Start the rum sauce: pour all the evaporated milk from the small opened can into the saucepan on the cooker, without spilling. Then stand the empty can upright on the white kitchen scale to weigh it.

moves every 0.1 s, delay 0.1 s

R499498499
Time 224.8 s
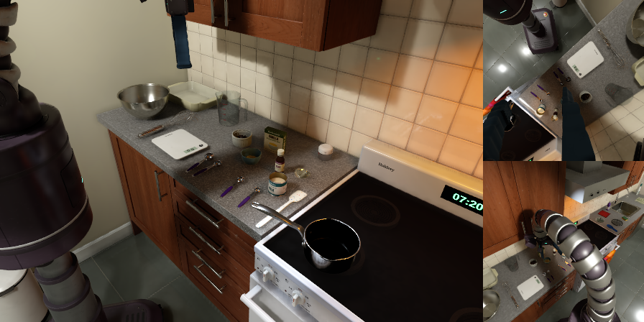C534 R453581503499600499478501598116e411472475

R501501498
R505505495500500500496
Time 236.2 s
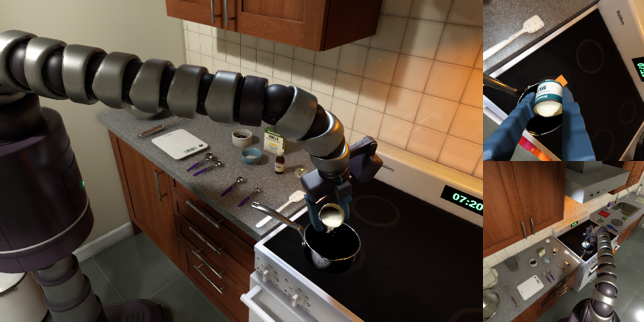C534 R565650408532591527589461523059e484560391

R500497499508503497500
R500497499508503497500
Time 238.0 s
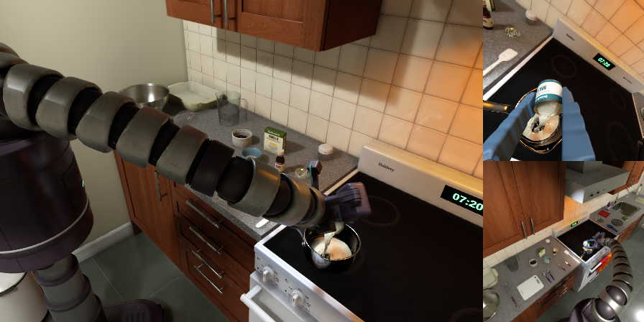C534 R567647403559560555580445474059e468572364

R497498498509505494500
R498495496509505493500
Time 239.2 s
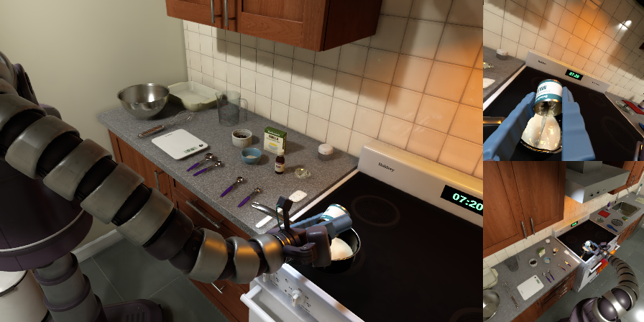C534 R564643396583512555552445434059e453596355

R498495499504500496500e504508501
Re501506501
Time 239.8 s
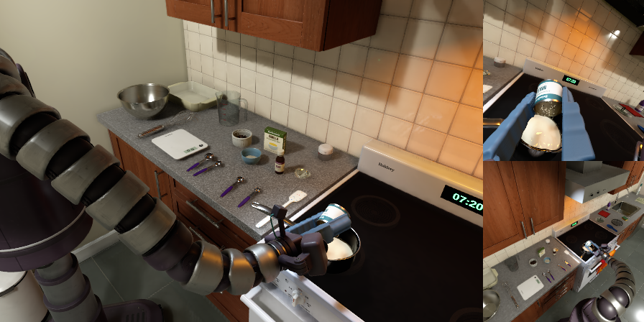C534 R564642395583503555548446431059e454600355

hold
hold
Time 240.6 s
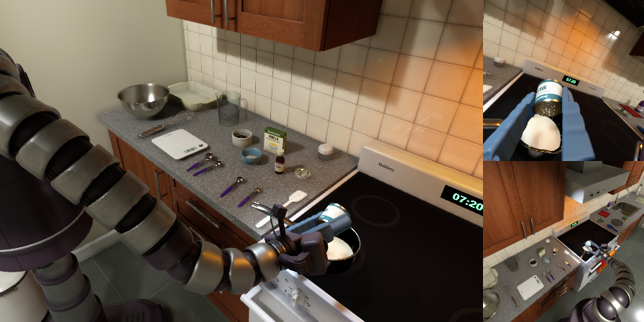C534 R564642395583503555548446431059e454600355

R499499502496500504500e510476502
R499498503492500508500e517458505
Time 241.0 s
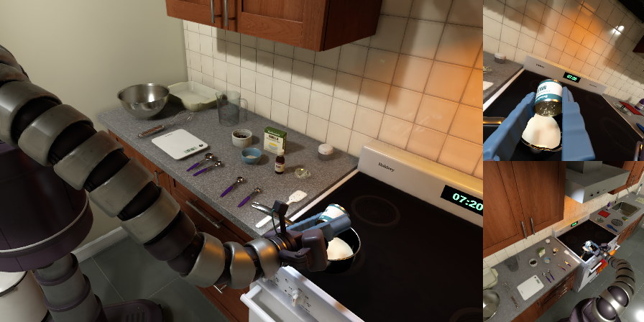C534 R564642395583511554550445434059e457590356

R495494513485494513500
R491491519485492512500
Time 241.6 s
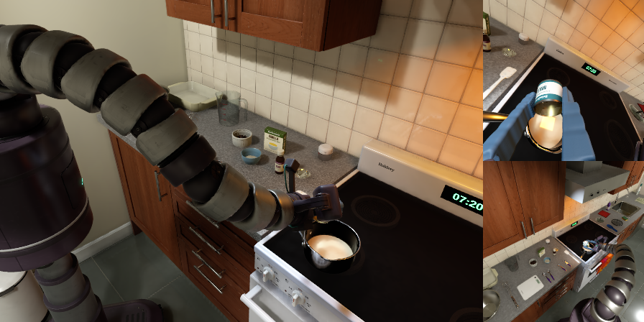C534 R559638406567547557572443462059e466558366

R480486534488485507500
R478487535488485506500
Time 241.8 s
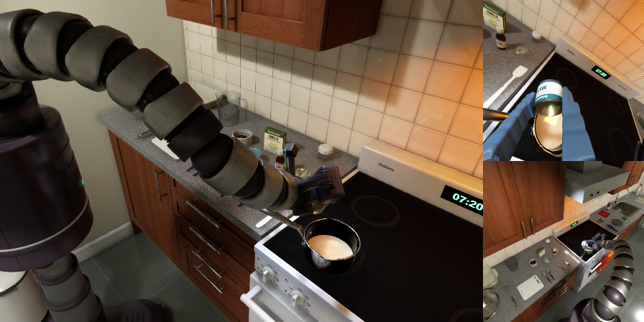C534 R555636412559556559579444475059e468549372

R477488535487485505500
R476488536487485504500
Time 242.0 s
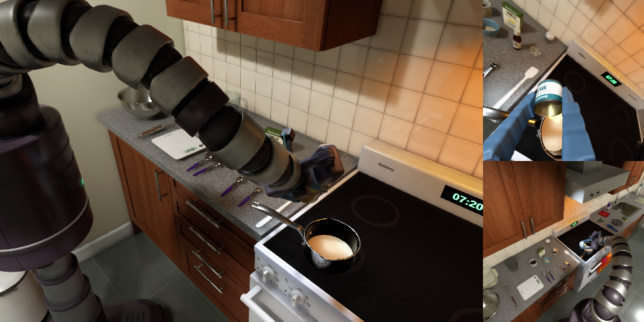C534 R551634419550563559583446488059e469542378

R475490537487485504500
R474491536487485503500
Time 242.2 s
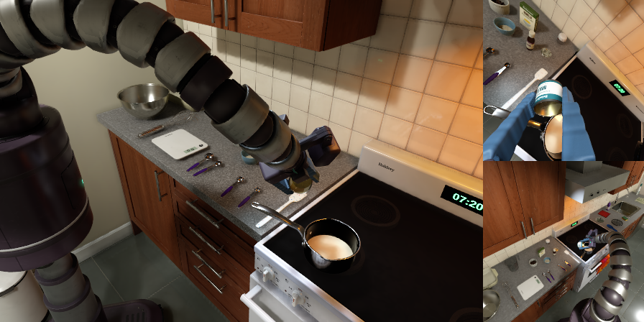C534 R546632426542570557585447503059e469535386

R473493537487485503500
R472493535487485502500
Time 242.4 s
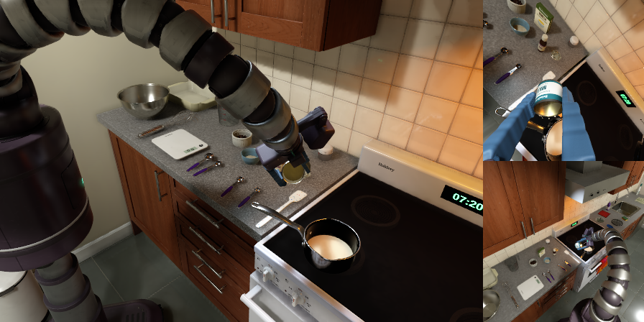C534 R541630434534577554585450517059e469529394

R471494535487484501500
R471496534488485501500
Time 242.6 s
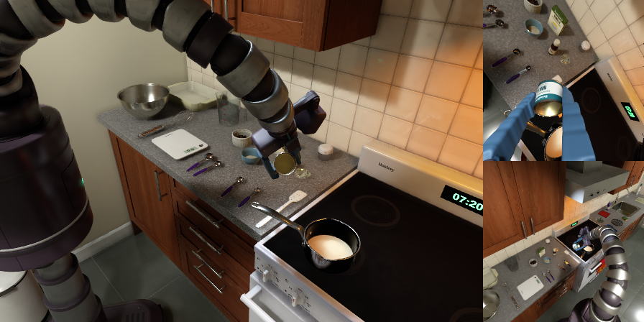C534 R535629441528582550583453531059e468524404

R470497535487485500500
R469499535487485499500
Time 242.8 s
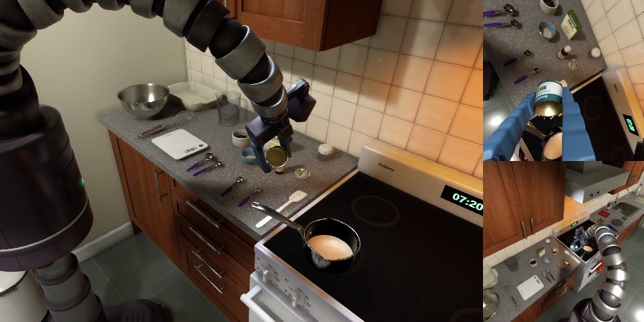C534 R529628448523587545579457544059e466521414

R469499534488485498500
R467502533488484498500
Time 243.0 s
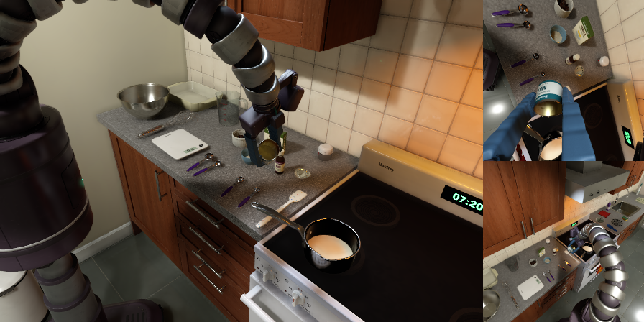C534 R523628455519590538572461557059e462518425

R467504533488484497500
R467505533489485497500e477494553
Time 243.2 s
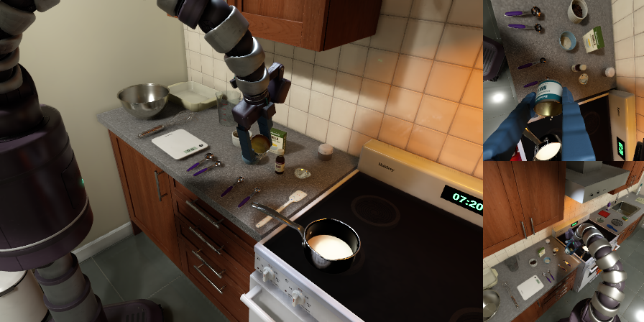C534 R516629462517593532564465568059e457516436

R466506531489485496500e477496552
R465508530489485496500
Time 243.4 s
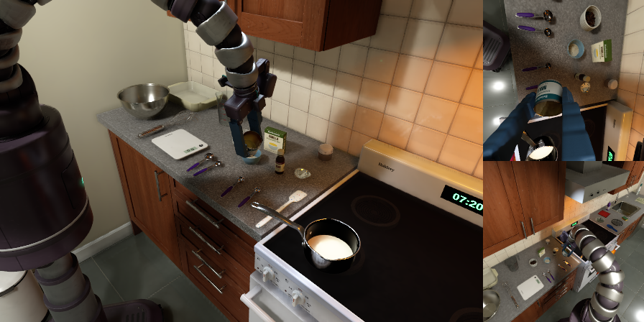C534 R509630469517595527555468577059e452515448

R465508530489485495500
R467510529491485495500
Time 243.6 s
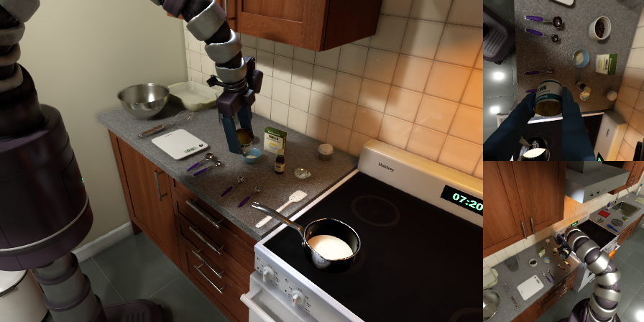C534 R502632475518596521545473585059e445515459

R470509526492486495500
R469510525492486494500
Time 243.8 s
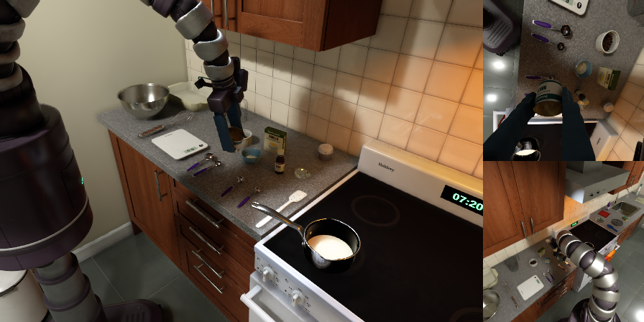C534 R495634482520597517533478592059e437517469

R466511528492485493500
R465511527492485493500
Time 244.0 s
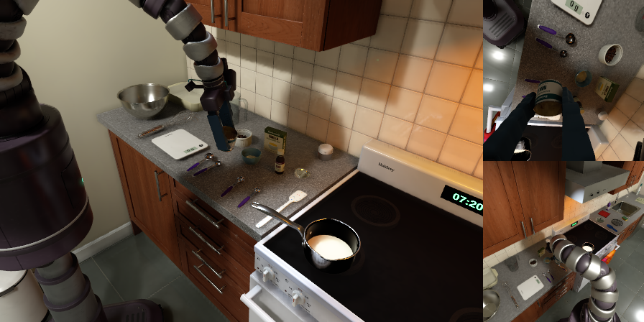C534 R489636487523596514522481596059e428519478

R467511528494485493500
R467511527494486494500
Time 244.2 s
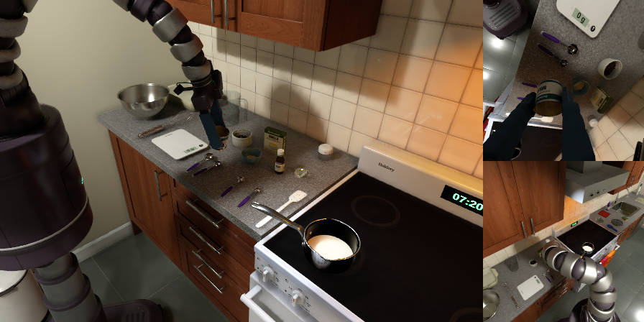C534 R482639493527596511510486598059e417522486

R466511528495485494500
R465510530495484493500
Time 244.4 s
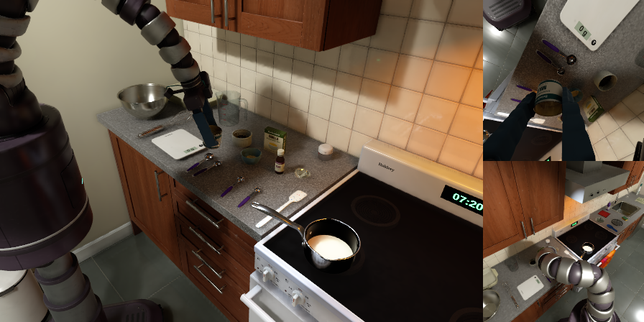C534 R475642499531595511498489599059e408525492

R464510530495483492500
R463509532496483493500
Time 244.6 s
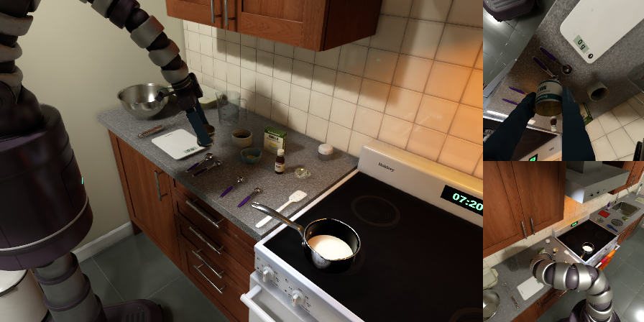C534 R468644506534593512486493599059e399529497

R464508531497483494500e469503519
R464509532498483496500e479499517
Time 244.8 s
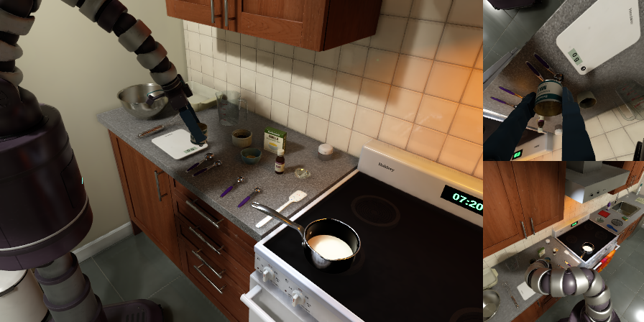C534 R460647513538591514472497596059e388532501

R463510534499485498500e481500515
R466507534500487499500e485500513
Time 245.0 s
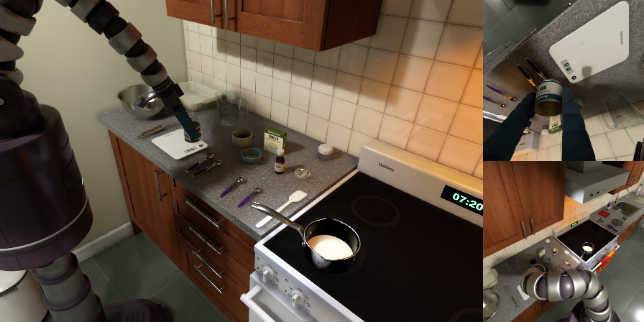C534 R452649520540590518460500592059e383532504

R472505530500491501500e489499509
R483503521500495501500e497500507
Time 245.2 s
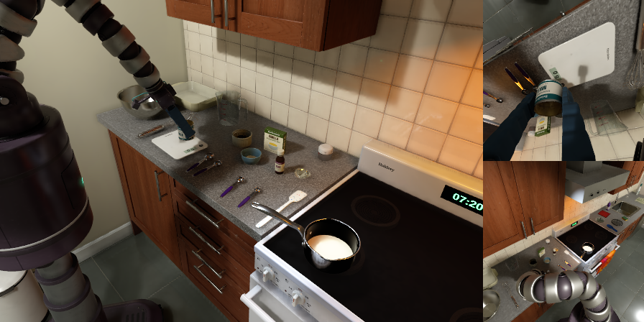C534 R444651528538590522450500587059e378533507

R493501513500498500500e501499505
R495500506e499501503
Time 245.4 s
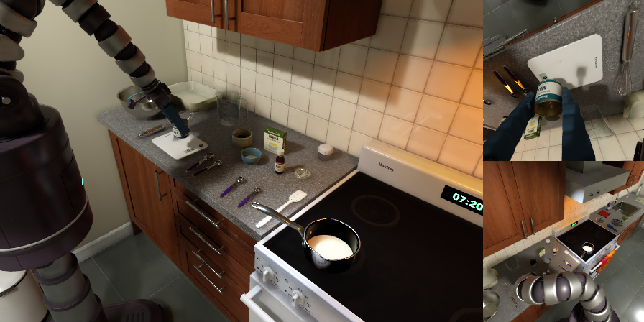C534 R439652533537590523447500585059e377533509

R496499501500499500500e498502501
Re501500499
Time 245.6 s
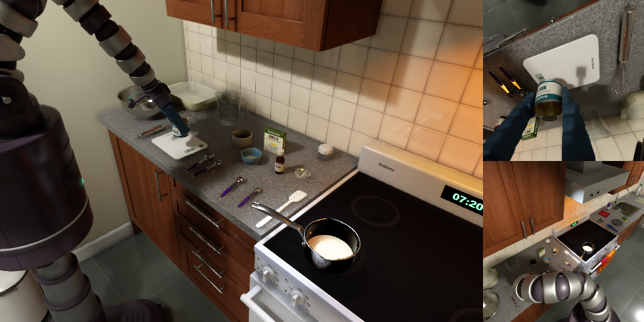C534 R438653535537590523446500584059e377533509

hold
hold
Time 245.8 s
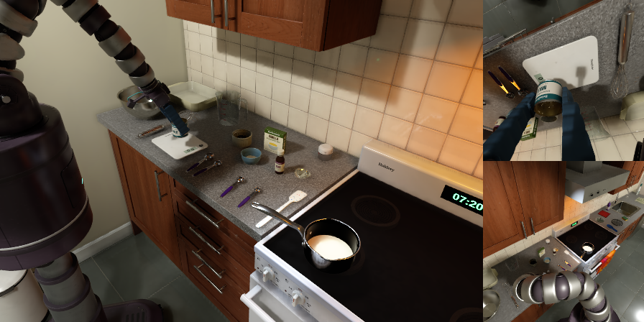C534 R438653535537590523446500584059e376533509

R497501503
R493504507
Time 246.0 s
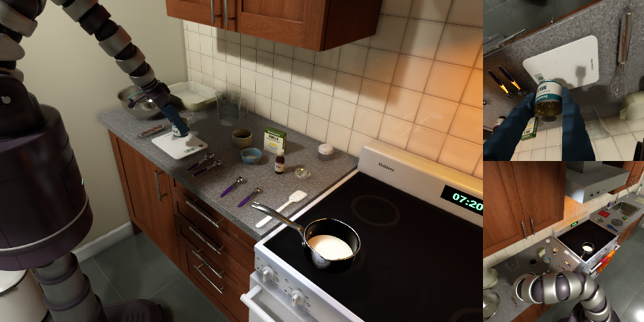C534 R438653535537590523446500584059e376533509

R488509513
R485513517501499499500
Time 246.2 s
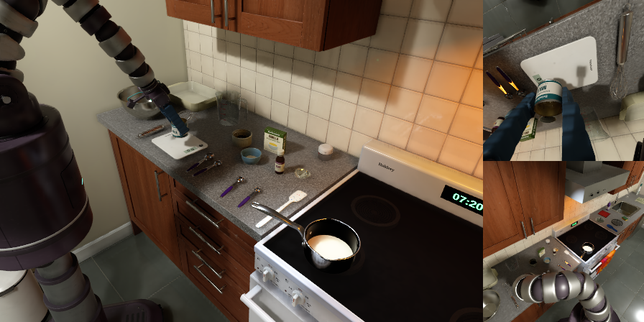C534 R437654537536590523446500584059e377533510

R487516516
R489517512501499500500
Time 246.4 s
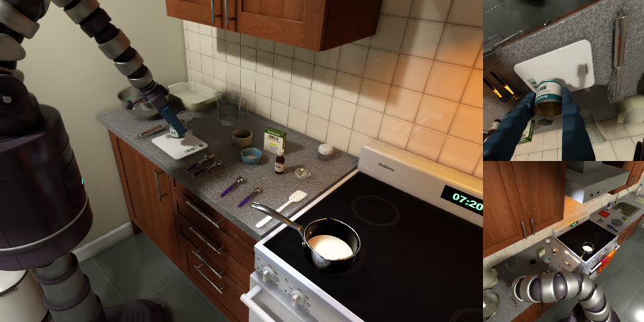C534 R434657541537590523446501584059e376536512

R494515505
R497511502
